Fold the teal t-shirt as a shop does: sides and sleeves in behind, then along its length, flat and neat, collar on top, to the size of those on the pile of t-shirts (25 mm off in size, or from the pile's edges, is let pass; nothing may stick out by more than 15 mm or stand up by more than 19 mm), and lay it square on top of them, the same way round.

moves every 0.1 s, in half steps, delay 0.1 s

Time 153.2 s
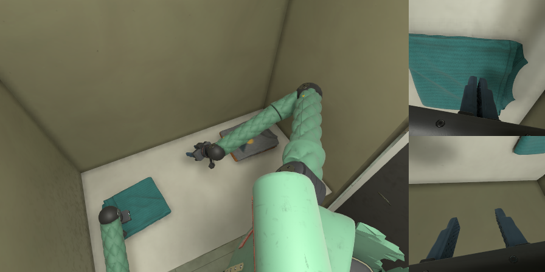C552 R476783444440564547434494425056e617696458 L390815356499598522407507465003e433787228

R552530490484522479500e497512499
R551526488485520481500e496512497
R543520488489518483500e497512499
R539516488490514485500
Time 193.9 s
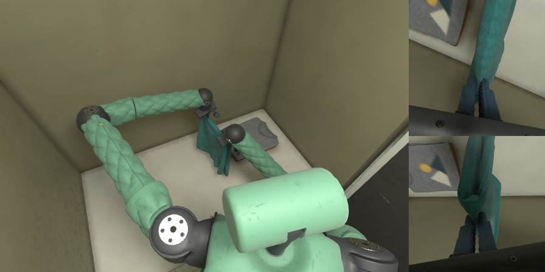C552 R519755444485584553415517449007e615781359 L496756481504596526416517449007e390671401

R477494495503494501500 L470494491500494500500 B500502488
R478500494 L472500490500496500500 B500501489
R478496494500496500500 L474496489500496500500 B500501490
R483496494500496500500 L476496490 B500501491
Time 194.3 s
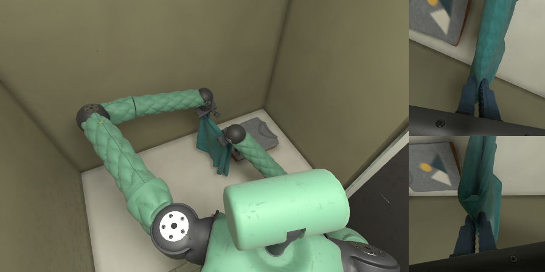C552 R520755444485583553415517450007e615780357 L497756481504596526416517449007e390671402

R485496494500496500500 L480496493500496500500 B500501492
R488496495 L484496493 B500501493
R489496497500498500500 L487494493 B500501494
R491496496 L488496495502498499500 B500501495
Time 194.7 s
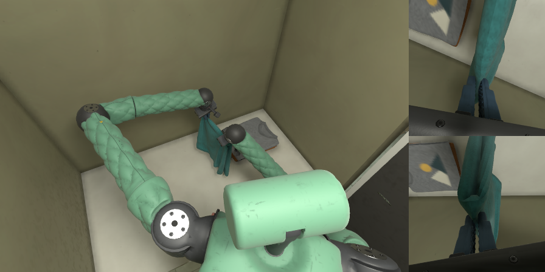C552 R520755444485584553415517449007e614779356 L497756481504596526416517449007e389671403

R493496495500498500500 L491496496 B500501496
R495496496 L494496494 B500501497
R497498495
L500496496 B500500499
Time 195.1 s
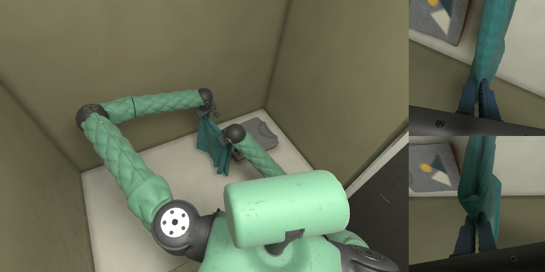C552 R520755444485584553415517449007e614779355 L496756481504596527416518449007e389672403

hold
hold
hold
R501496497
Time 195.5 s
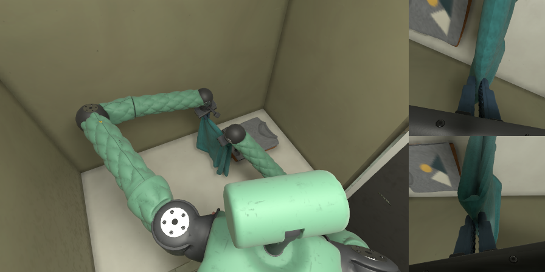C552 R520755444485584553415517450007e614779355 L497756481504596527415518450007e389672403

hold
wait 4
R508494502502498499500 L513494507
R516492509504498498500 L522492515502498499500
R524492519503500496500 L530490522
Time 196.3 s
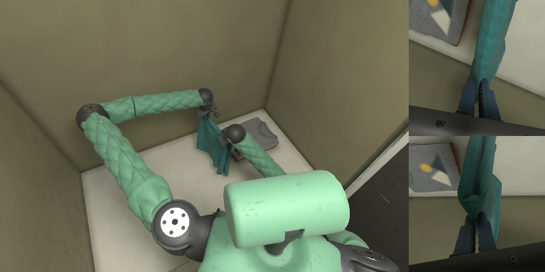C552 R520755444485584553416518449007e614779355 L497756482505596527415518450007e389672404

R529492523 L534490525504500498500
R533490527501502497500 L536490528503502496500
R536490528504502498500 L538492532503504496500
R539490533504504498500 L543492536503504496500e547500536
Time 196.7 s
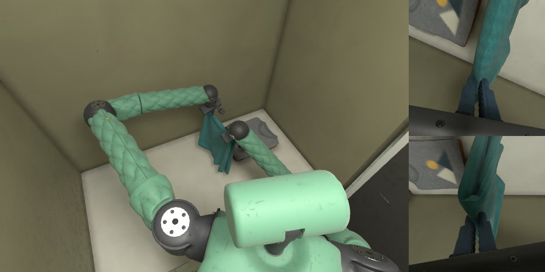C552 R526754449487583554416520450007e618777357 L504755487506596528416520450007e395672409

R544492538503504496500 L547492540504502495500
R550492546503502496500 L554490548504502495500
R555494550504502495500 L557494551503504496500
R559492557504504495500 L564490558504504495500
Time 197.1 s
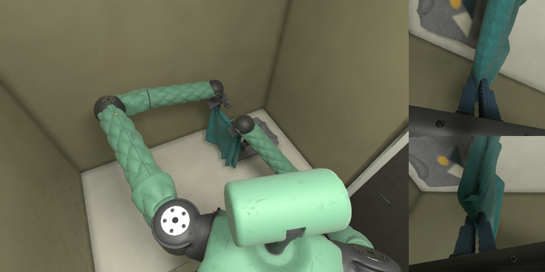C552 R535753458490583555415522452007e623773358 L513754497509595529415523452007e404672415

R561492558504504495500 L567492559504502495500e580508545
R563492557503504496500 L567492559504502495500
R565492556503502496500 L568490558504504495500
R563492552504502495500 L567492552504504495500
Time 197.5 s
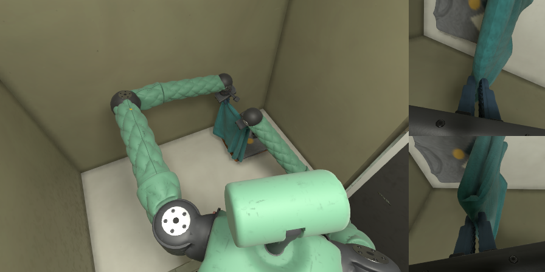C552 R546753469494582557415526454007e629770362 L526754508512595530415525454007e418673423

R562494546504502495500 L564494547504502495500e582520537
R562492541503502496500 L565494544504502495500e585516533
R563496541503502496500 L566494541504502495500e589516533
R564498538503504496500 L568498540503502496500
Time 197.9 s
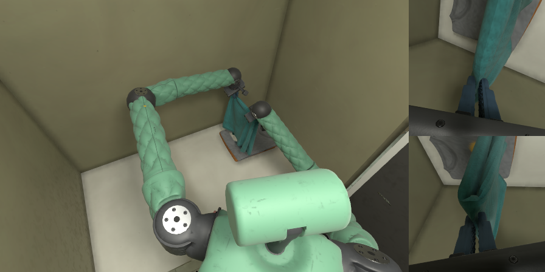C552 R561752481498581559415529456007e635765363 L541753521516593532415529456007e432674429

R564496538503504496500 L565496540503502496500
R566494537503502496500 L569496538504502495500
R562496534503502496500 L566494537504502495500
R562494534504502495500 L567494534503502496500
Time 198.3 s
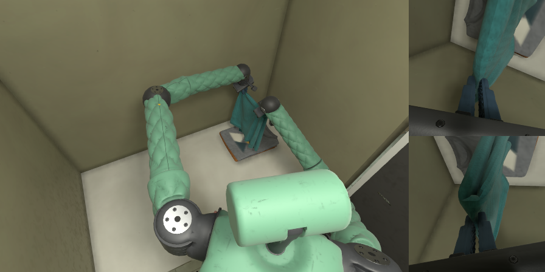C552 R574752490501580560415532458007e640762364 L555753530519593533415532458007e447677433

R564494533 L564494533503502496500e601522518
R563494532503502496500 L563494532504502495500
R559494529503502496500 L560492531
R556496527503500496500 L557496526503500496500
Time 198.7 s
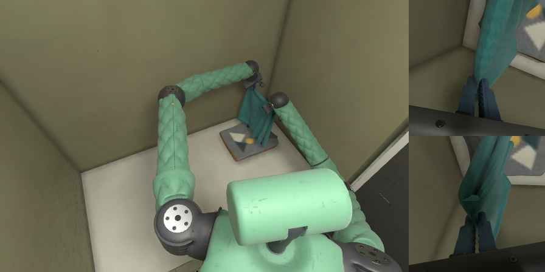C552 R586752497503579561415535459007e646758364 L567753537522592533415535459007e462679436

R555496525503500496500 L555496525503500496500
R552496524503500496500 L554498523504500495500
R549496523503500496500 L553496521
R551496522503500496500 L550494520503500496500
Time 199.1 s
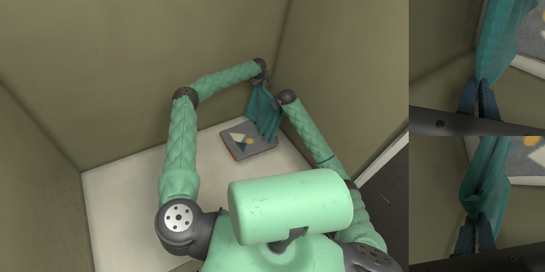C552 R598752503506579562416537460007e650756365 L579753543524591534416537460007e475682437

R550496520503500496500 L549494519503500496500
R546498518 L546496518
R545498519503502496500 L545496516504500498500
R541496516 L539498513504500498500
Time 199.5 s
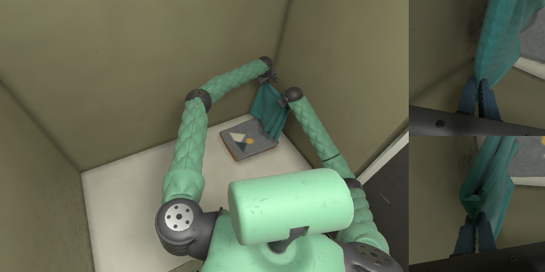C552 R609752509508578563417540461007e653753365 L591753549527590535417540461007e489685436

R535498515501500497500 L534496511503500496500
R529496511501500497500 L527494508503500496500
R523498508 L522494506
R516500505 L515498503
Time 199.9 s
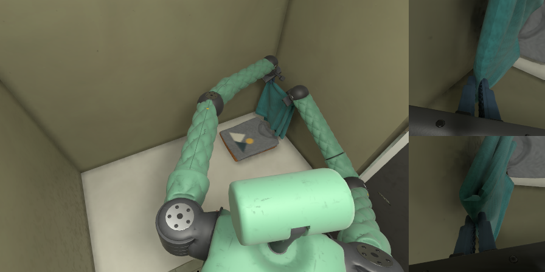C552 R617753512509577563418542461007e655751365 L599754552528589536418542461007e501687434

R512502505 L512498500
R511504503 L508500498
R509504504 L506500499
R508506502 L503502496
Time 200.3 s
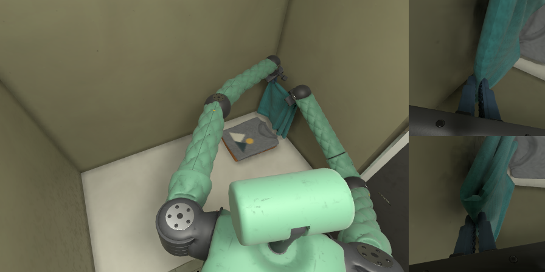C552 R621754514510577563418542461007e656750365 L603755554528589536418542461007e508689433

R505506502 L505502493
R503508501 L498502492
R500508500 L497502490
L494498489
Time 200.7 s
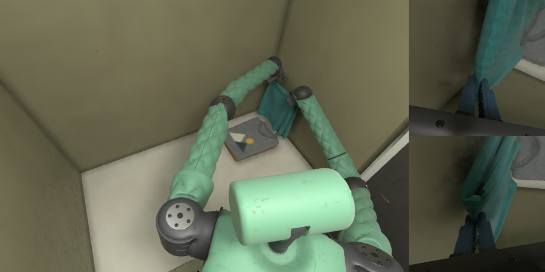C552 R623756515510577563418542461007e657751364 L605757555528589536418542461007e513690431

hold
hold
hold
hold
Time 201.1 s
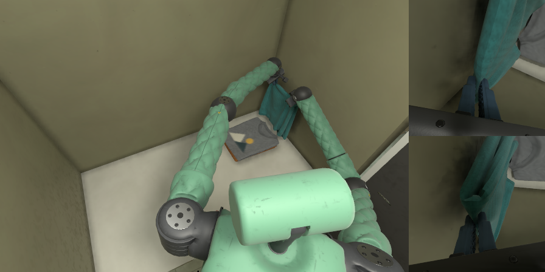C552 R623757515510577563418542461007e656751364 L605758555528589536418542461007e514691431

hold
hold
hold
hold
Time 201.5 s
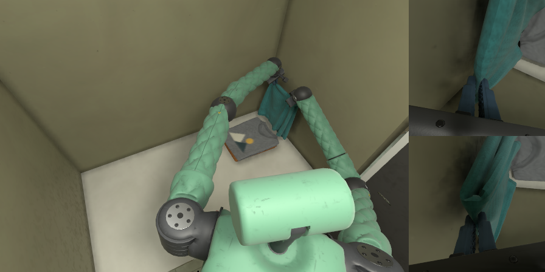C552 R623757515510577563418542461007e656751364 L605758555528589536418542461007e514691431

hold
hold
hold
hold
hold
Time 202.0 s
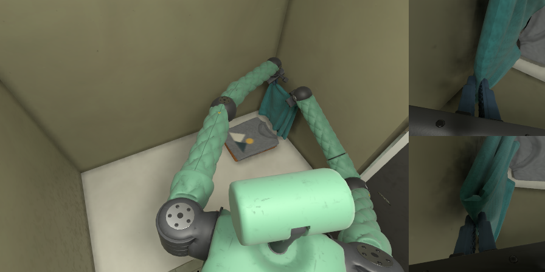C552 R623757515510577563418542461007e656751364 L605758555528589536418542461007e514691431

hold
hold
R497498499501500497500 L494492489
R500508500504500491500 L496502493504500491500
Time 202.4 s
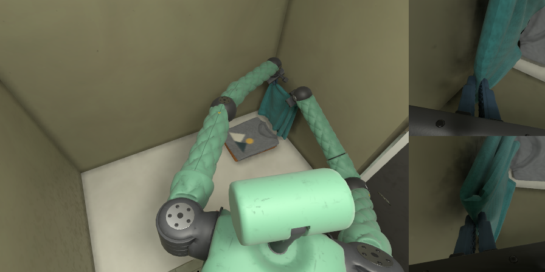C552 R623757515510577563418542462007e656751364 L605758555528589536418542461007e514691431

R502520499507500484500 L499514494509500484500
R502528499509500484500 L495522496509500484500e523536487
R497526499508500489500 L495522496507500487500e541532484
R496532497503500494500 L496524493
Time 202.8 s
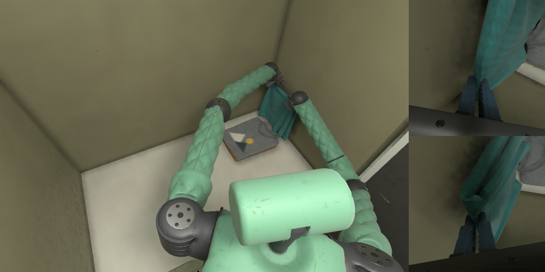C552 R624762515517573567422552464007e657753363 L606763555536584540422551463007e508694432

R495534496e487504505 L492528489
R492534493 L490528485502500499500
R488530491 L485526485
R478522489 L478516485
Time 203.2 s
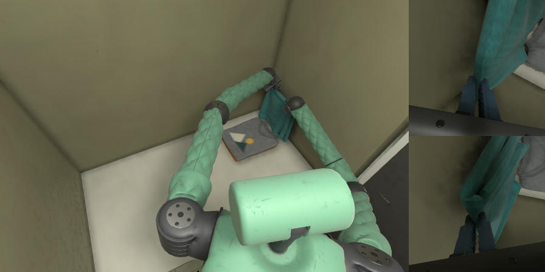C552 R623770515518572567423553464007e657755361 L605771554538583541423552464007e507698432

R473512488 L471508484500500500500
R465508483499500503500 L464504481
R462510480 L461504478499500503500
R459508479499500503500 L460504476
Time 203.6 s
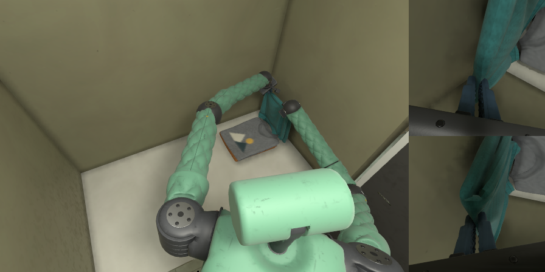C552 R617773512517572567423552464007e655758359 L599775552537583541423552464007e498700433

R459508479 L460504476
R461508478 L456508478498500501500e490514499
R458510477498500501500 L458508477
R458510477 L460506476
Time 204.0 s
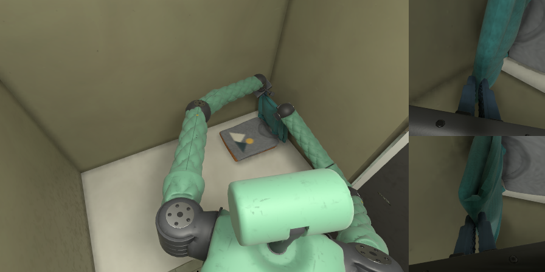C552 R609776508517573567422551464007e652761358 L590777548536584540422551463007e486699435

R458512477 L457510476501500502500
R455514477 L457512476
R457518476 L458516477
R457524476 L455522477
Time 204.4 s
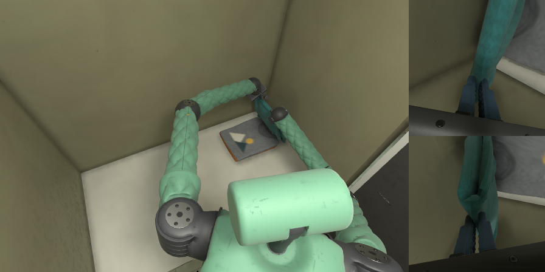C552 R599779504516573566422550463007e648765357 L581780544535585540422550463007e475698435

R458526477 L456524474e485522497
R458526477 L459526475
R459528475 L458526477
R459530475 L459530475
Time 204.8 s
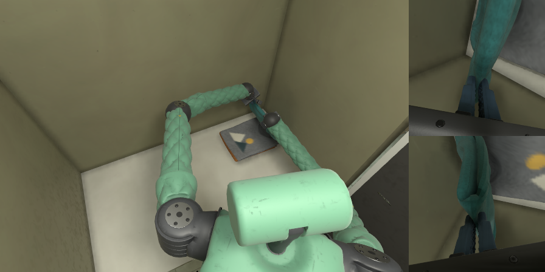C552 R590786500516573566422551463007e644769355 L572787540536584540422550463007e465699434

R461528478501500502500 L460530476
R461530478 L461530476
R462532477 L461530476
R462534477 L461532476e493526495
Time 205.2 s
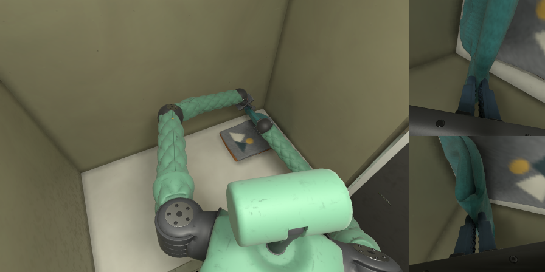C552 R582792496516573566422550463007e639773353 L564793536536585540422550463007e456702432

R462534477 L462534477
R462536477 L462534477
R463532479e474508503 L462534477
R461536478 L463534479
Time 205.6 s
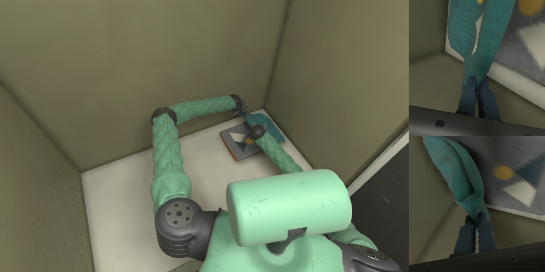C552 R574800492516573566422550463007e635777350 L556801532535585540422550463007e449705431

R466536480 L464534481
R469536481 L468536479
R469536481 L470534478e502526495
R469536481 L469534481e504526495
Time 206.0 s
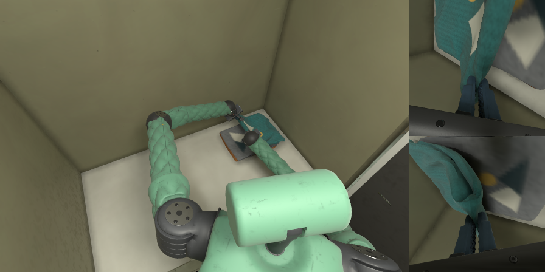C552 R566809488516573566422550463007e630781348 L547810528536585540422550463007e443709428

R469536481 L469534481e503528494
R473536483 L471536480e502532492
R473536485 L473534483500500500500e505530493
R473536483 L473536483
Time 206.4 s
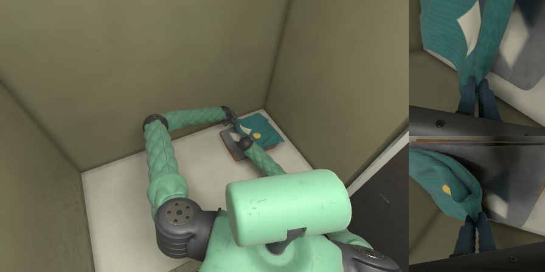C552 R559817485516573566422550463007e626783346 L541818525536585540422550463007e439711426

R475532484 L475534484
R478534485 L477534483
R482530487 L481528486
R483526489 L484526488
